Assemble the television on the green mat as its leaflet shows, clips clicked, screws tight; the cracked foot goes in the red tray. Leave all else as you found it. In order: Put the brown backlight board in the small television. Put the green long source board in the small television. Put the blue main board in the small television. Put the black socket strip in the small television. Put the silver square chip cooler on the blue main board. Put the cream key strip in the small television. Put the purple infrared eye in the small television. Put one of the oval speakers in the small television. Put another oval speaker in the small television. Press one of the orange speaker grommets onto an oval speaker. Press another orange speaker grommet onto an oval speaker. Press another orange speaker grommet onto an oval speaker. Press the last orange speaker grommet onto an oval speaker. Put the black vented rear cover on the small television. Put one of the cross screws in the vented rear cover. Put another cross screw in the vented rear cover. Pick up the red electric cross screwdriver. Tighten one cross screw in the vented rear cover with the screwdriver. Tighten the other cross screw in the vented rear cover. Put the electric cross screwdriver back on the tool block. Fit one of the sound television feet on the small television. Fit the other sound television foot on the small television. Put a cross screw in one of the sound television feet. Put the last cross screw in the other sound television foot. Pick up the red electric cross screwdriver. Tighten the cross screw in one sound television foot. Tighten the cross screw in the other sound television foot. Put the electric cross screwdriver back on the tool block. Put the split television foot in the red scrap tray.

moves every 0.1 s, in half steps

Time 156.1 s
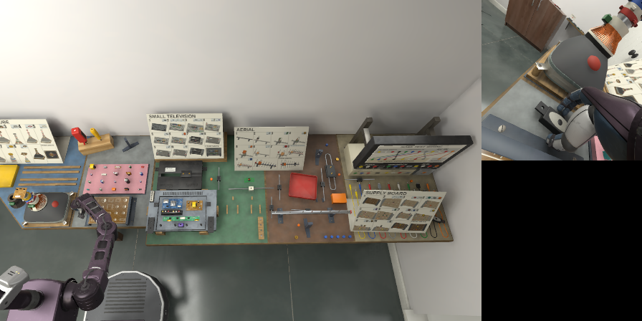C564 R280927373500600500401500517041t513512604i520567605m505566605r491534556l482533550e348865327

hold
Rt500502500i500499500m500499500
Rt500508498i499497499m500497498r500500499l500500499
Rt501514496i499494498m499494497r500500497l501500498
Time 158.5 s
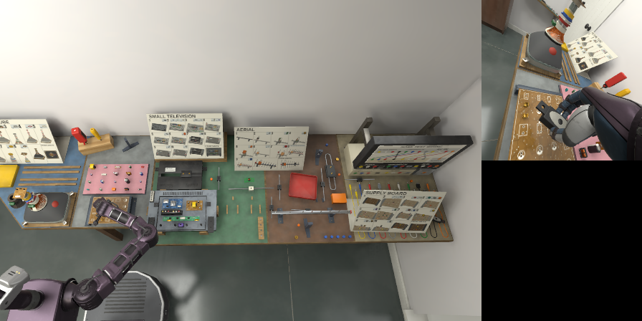C564 R326900364500600500421500562021t513523604i520557605m505557605r492535548l482535543e400851320

R622496473500538500500r500501499
R622496473500540500500
R621494475501538498500
R623496476499538497500
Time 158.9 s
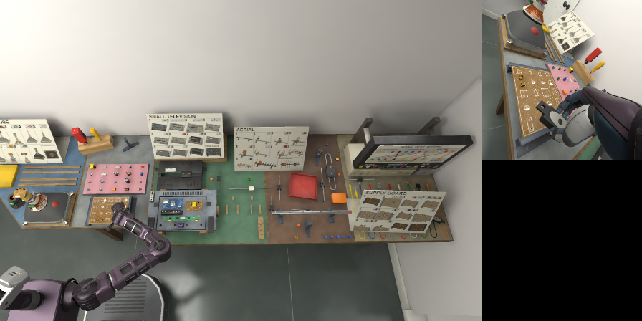C564 R350899359500600501440499580021t513523604i520557605m505557605r492536547l482535543e417848304

R621496475498538499500
R621496475498538499500
R622494473498540499500
R621494475500538500500
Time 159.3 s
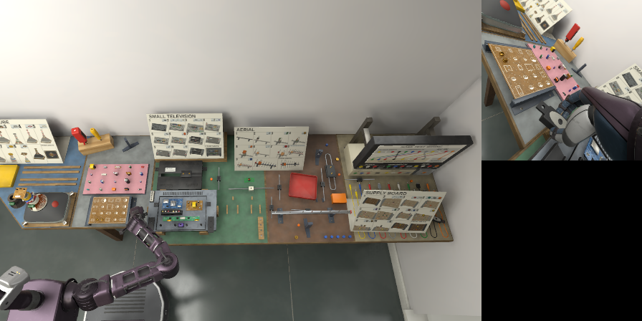C564 R374898354500600500463500593021t513523604i520557605m505557605r492536547l482535543e428843288

R621496475501538498500
R618496476501538498500
R609494478500536500500
R593498481498530499500
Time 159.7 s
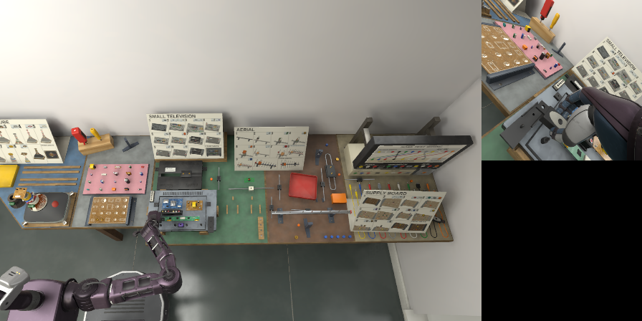C564 R396897350500600500487500599021t513523604i520557605m505557605r492536547l482535543e433835273

R575502485498524499500
R553514489501516498500
R535530493501512498500
R520540497
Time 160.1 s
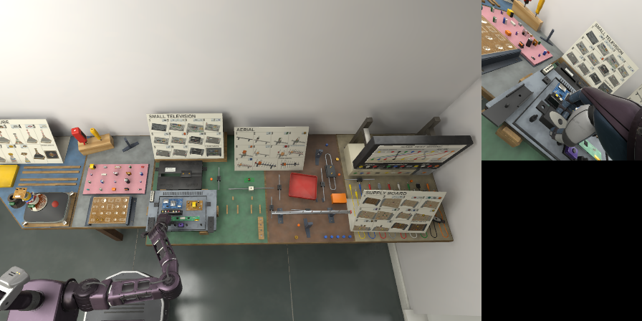C564 R406901348500600500497500600021t513523604i520557605m505557605r492536547l482535543e434832268

R507538499
R501528498
hold
hold
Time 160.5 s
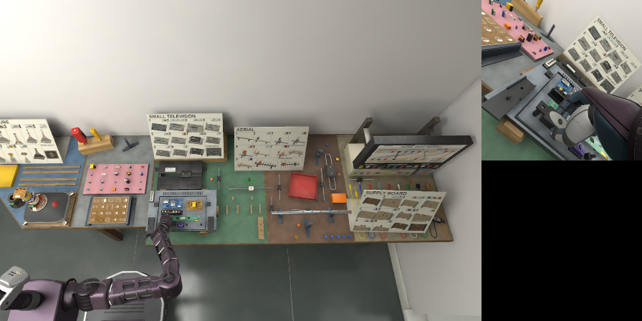C564 R407906347500600500498500600021t513523604i520557605m505557605r492536547l482535543e434834269

hold
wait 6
R496498503
hold
hold
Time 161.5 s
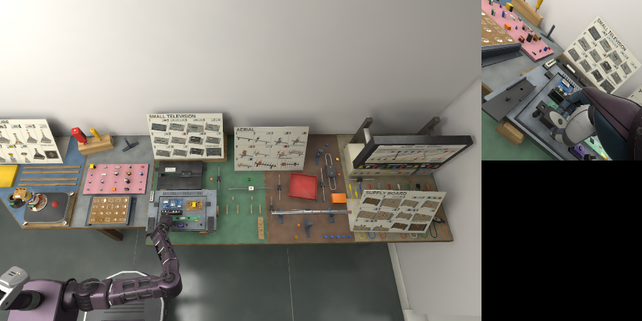C564 R407906348500600500498500600021t513523604i520557605m505557605r492536547l482535543e434834269

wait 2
R500502500
R499506502
R499508502
R499506502
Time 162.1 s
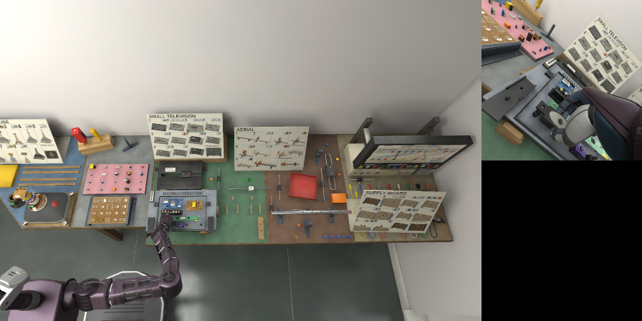C564 R407907348500600500498500600021t513523604i520557605m505557605r492536547l482535543e434835270

R498506499
R498506499
R498506499
R498506499
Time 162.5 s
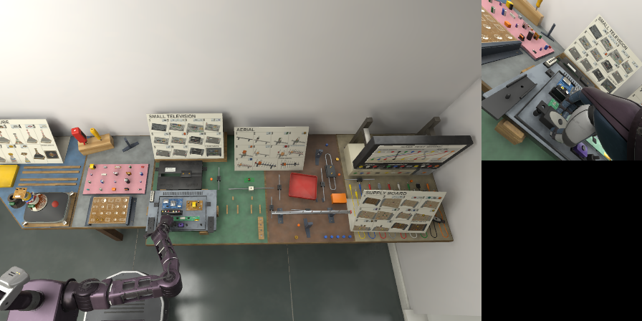C564 R407908348501600500498500600021t513523604i520557605m505557605r492536547l482535543e434835270

R497508501
R497508501
R497506501
R498504499
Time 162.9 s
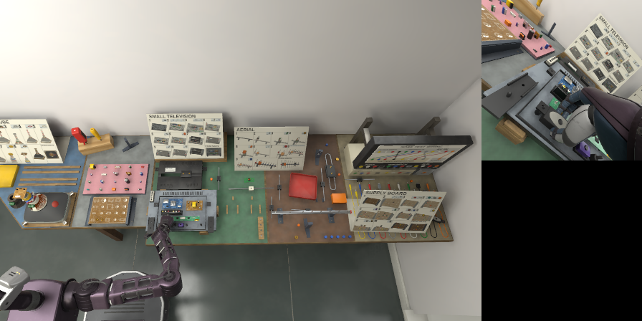C564 R407910348500600500498500600021t513523604i520557605m505557605r492536547l482535543e434836270

hold
hold
hold
Rt501511497i499494498m500494498
Rt500504499i500498499m500498499
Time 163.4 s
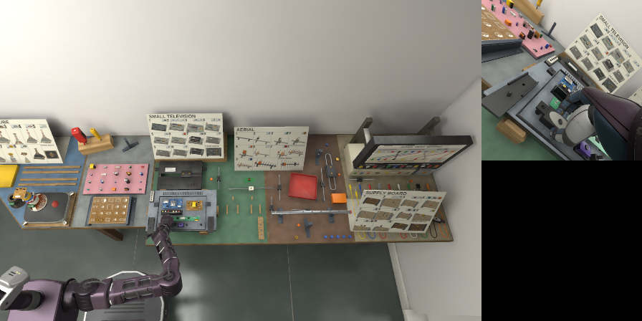C564 R407910348500600500498500600021t513523604i520557605m505557605r492536547l482535543e434836270

Rt500499500i500501500m500501500
Rt500497500i500503500m500503500
Rt500496500i500504500m500504500
hold
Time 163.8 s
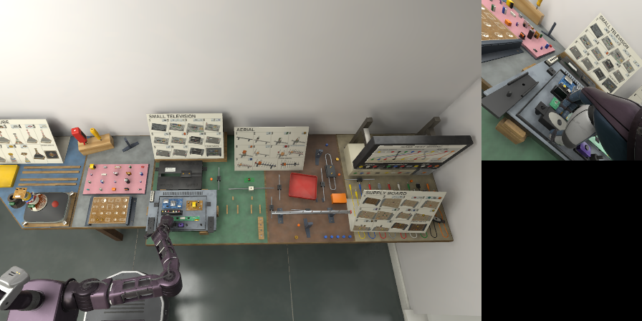C564 R407910348500600500498500600029t512519604i520560605m505560605r492536547l482535543e434836270

Rt500497500r500500501l500500501
Rm500501500r500499503l500499503
R497498501r500497504l501498504
R497490501r500498505l501499504
R498476499r500500503l500500503
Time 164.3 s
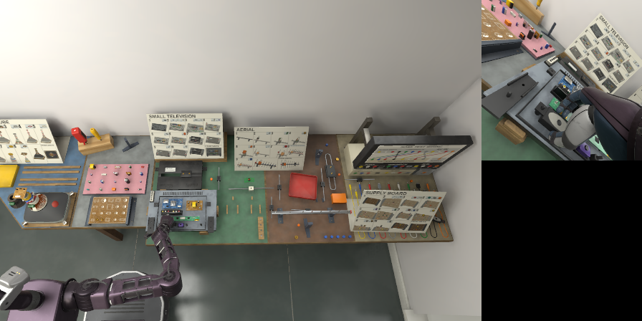C564 R407909348500600500498500600032t512517604i520561605m505562605r492533551l482533547e434836270

R498456499r500500503l500500503
R497442501502500501500r500500503
R494438511502498501500r500500502
R487446525503494504500
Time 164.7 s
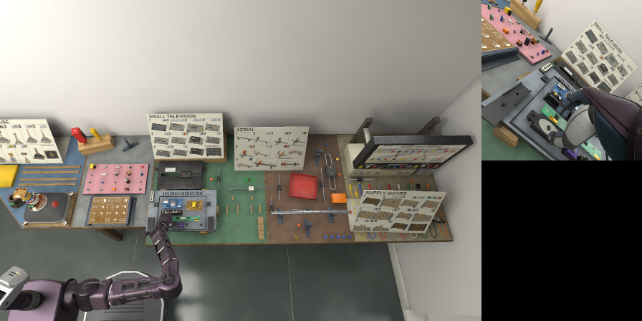C564 R407900349500600501497499600032t512517604i520561605m505562605r492534555l482533550e434832268

R479468541506488505500r500500501
R473488556508484506500
R469502565510482507500
R467504568510482507500i500501500e488524550
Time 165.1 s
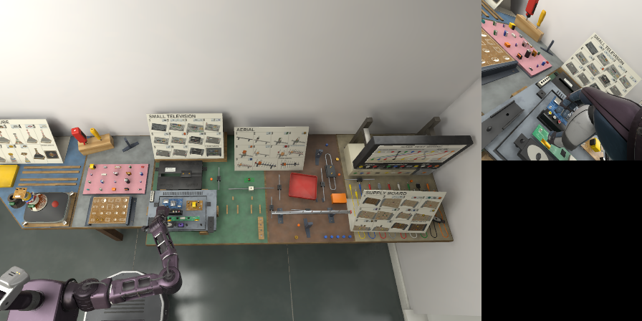C564 R403896357497600505490495599032t512517604i520561605m505562605r492534555l482533550e433836274

R471504555509486505500e489512544
R482500535507490504500e491508531
R492500516
hold
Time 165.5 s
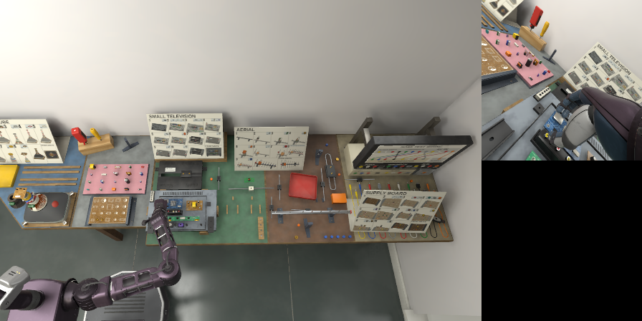C564 R399896367492599509481490598032t512517604i520562605m505562605r492534556l482533550e431838280

hold
hold
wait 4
B500499500
B501495498
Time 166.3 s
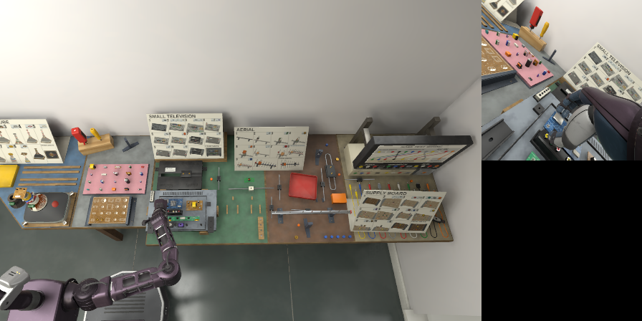C564 R399896367492599510481489598032t512517604i520562605m505562605r492534556l482533550e431838280

R499500497 B502490496
B504484495
B505478493
B505473491
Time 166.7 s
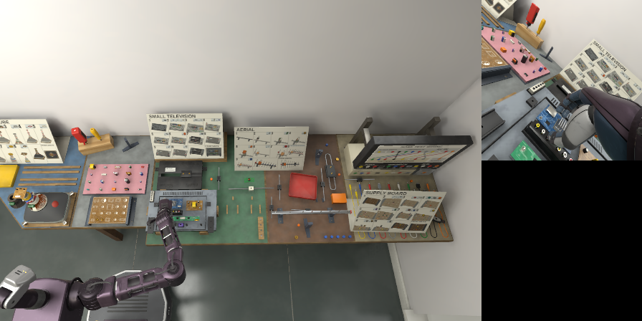C564 R407896367492599510483489598032t512517604i520562605m505562605r492534556l482533550e438838280

B506468489
B507464487
B509459486
B509455485
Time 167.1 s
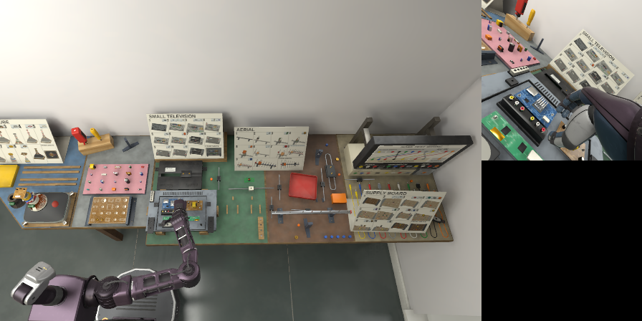C564 R426896367493599510486489598032t512517604i520562605m505562605r492534556l482533550e454838279

B510450483
B510447482
R498498499 B511445481
B512442480
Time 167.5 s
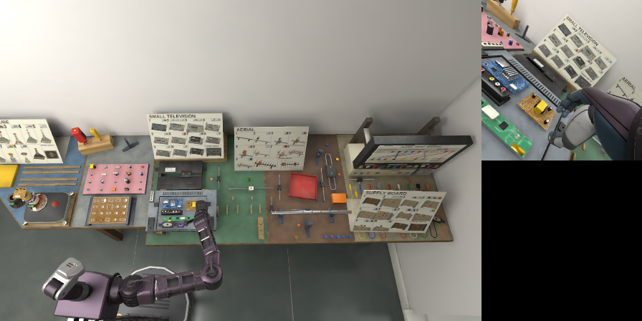C564 R455897365493599510491489599032t512517604i520562605m505562605r492534556l482533550e478838276

B512439479
B512438479
B512436478
B513435477
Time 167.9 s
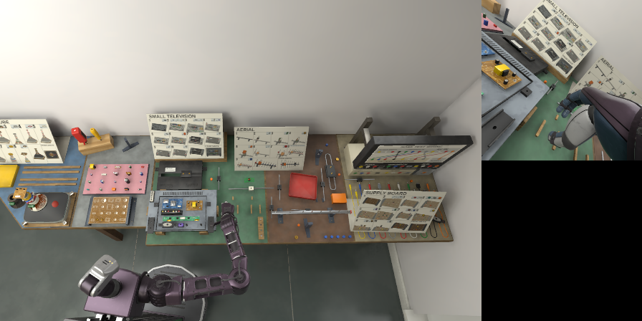C564 R489896362494599511498489599032t512517604i520562605m505562605r492534556l482533550e506838271

B513434477
B513434478
B512435478
B512437478
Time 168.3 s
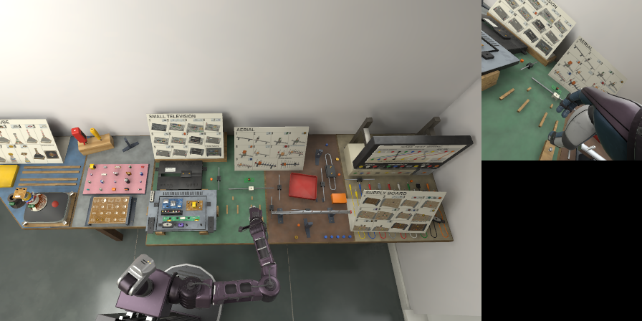C564 R524897356494599511504489599032t512517604i520562605m505562605r492534556l482533550e536838264

B512438478
B512440480
B511443481
B511445481
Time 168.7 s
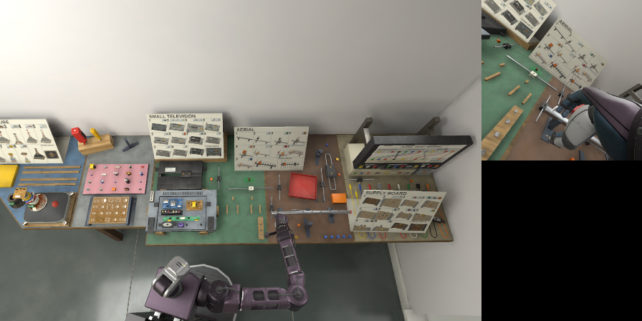C564 R557897348495599511510489599032t512517604i520562605m505562605r492534556l482533550e562838256

B510449482
B509453484
B509456485
B508461487
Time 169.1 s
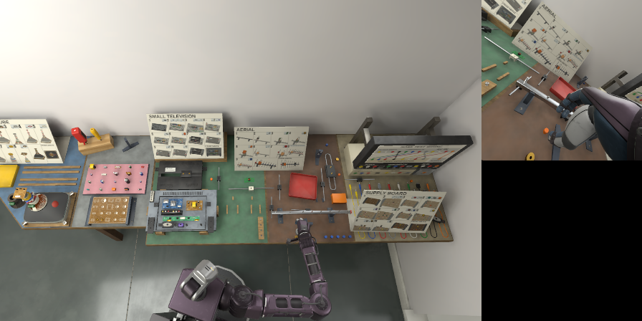C564 R582896341496599512515489598032t512517604i520562605m505562605r492534556l482533550e584838248

B507466488
B506470490
B505476492
B504481493
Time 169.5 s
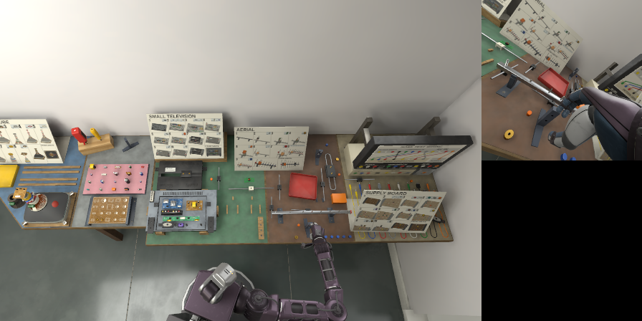C564 R598897335496599512518489598032t512517604i520562605m505562605r492534556l482533550e597838243

B503486495
B502492497
hold
B503497499
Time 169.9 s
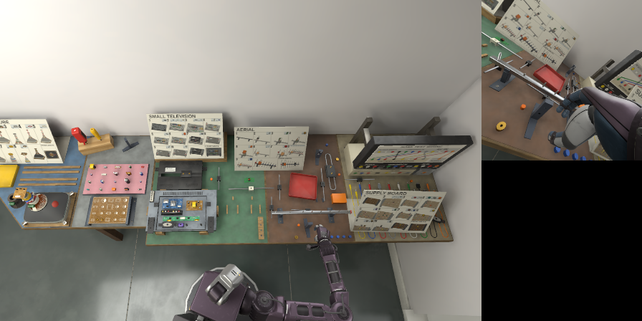C564 R603897333496599512519489598032t512517604i520562605m505562605r492534556l482533550e601838241

B507492498
B512485495
B517480493
B522475492
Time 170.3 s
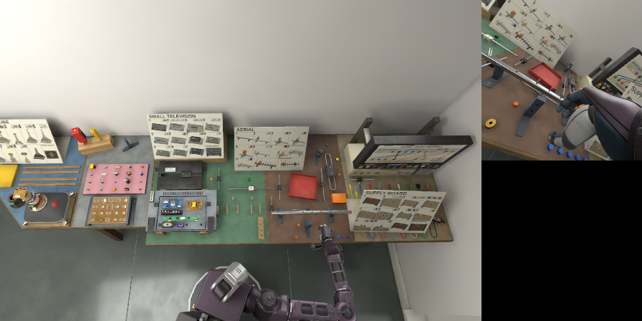C564 R611896334497599512520489597032t512517604i520562605m505562605r492534556l482533550e607838242

B526470490
B530465488
B534460487
B536457486
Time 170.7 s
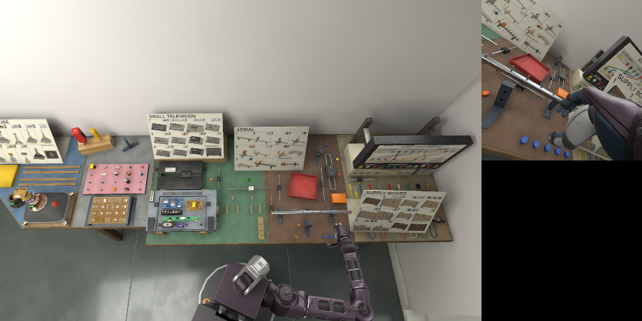C564 R631896336497599512524489597032t512517604i520562605m505562605r492534556l482533550e625838244

B539454485
B542451484
B545447482
B545446482
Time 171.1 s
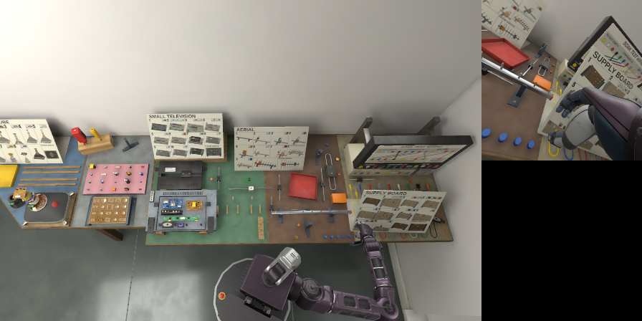C564 R661896338498599512528489595032t512517604i520562605m505562605r492534556l482533550e650838246

B546445482
B547444482
B548443481
B548443481
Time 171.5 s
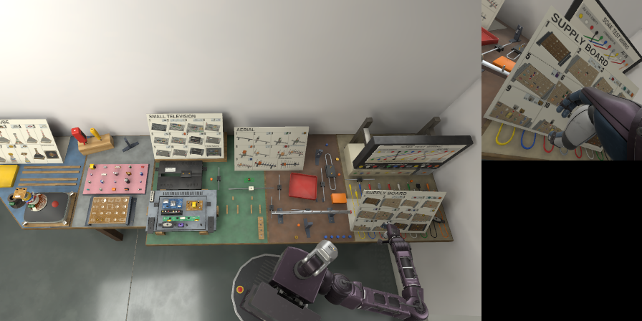C564 R691896337498599512533489594032t512517604i520562605m505562605r492534556l482533550e679838246

B547444481
B546446482
B544448483
B542450484
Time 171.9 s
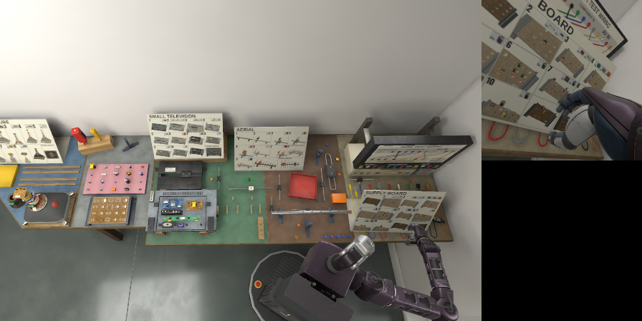C564 R729897335499599512538489592032t512517604i520562605m505562605r492534556l482533550e708838245

B540453484
B537457485
B533461487
B529465489
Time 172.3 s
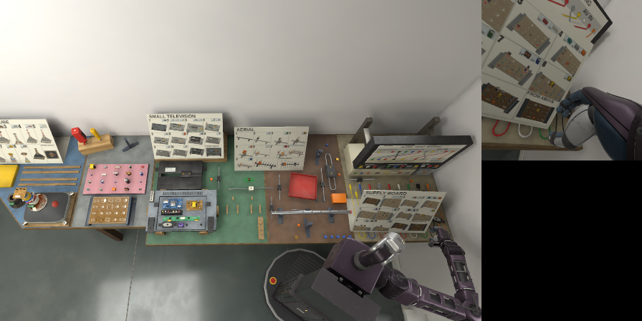C564 R756897333499599512542489590032t512517604i520562605m505562605r492534556l482533550e731838243

B526470490
B522475491
B517480493
B512485495
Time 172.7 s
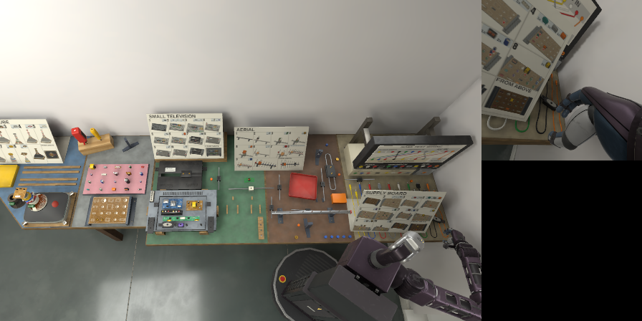C564 R772897330499599512545489589032t512517604i520562605m505562605r492534556l482533550e744838242

B508491497
hold
hold
hold
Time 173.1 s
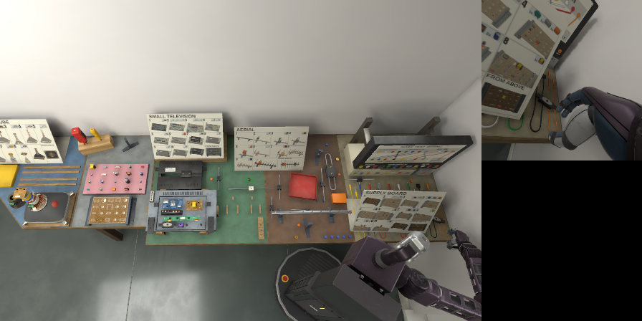C564 R775896330500599512545489589032t512517604i520562605m505562605r492534556l482533550e747838241

hold
hold
hold
hold
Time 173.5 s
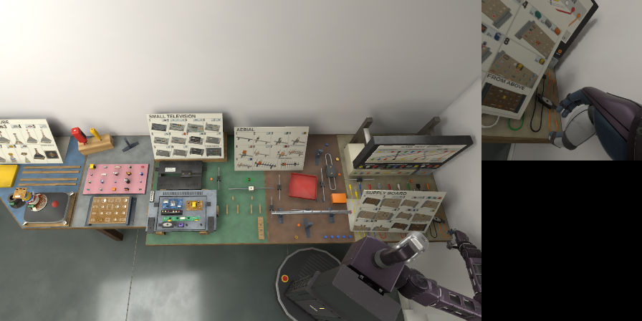C564 R775896329500599512545489589032t512517604i520562605m505562605r492534556l482533550e747838241

hold
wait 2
R500502509t500497500i500502500m500503500
R503508520499498497500
R509518539
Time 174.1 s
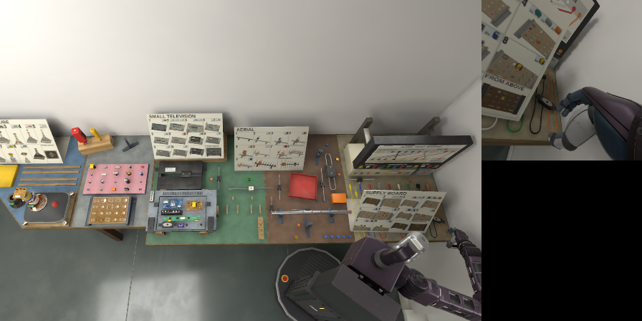C564 R775897332500599512544489589037t512515604i520564605m505564605r492534556l482533550e748839243

R516528556497496496500
R524538576497494496500
R528544589497494494500
R527548591497494494500
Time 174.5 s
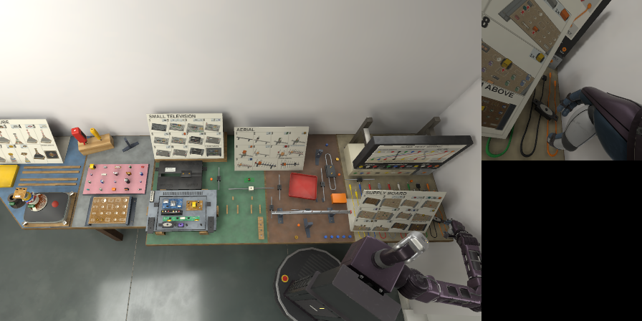C564 R781905346502599510541490591038t512514604i520564605m505565605r492534556l482533550e750845257

R525548587498496495500
R519546575500498496500
R515542562
R509532543
